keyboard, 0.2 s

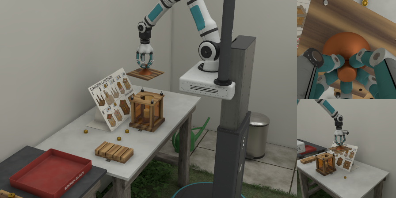R -25 743 2200, 0 100 1, 40 1 -92, 21, tips 0 -19 145, 19 -6 144, 11 15 145, -11 14 145, -17 -6 145. Base. Camera 1073, 0 41 91, 100 1 0

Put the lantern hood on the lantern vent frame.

> d4 f3 s48 q3 x15 ring 0 1 1 little -1 0 1
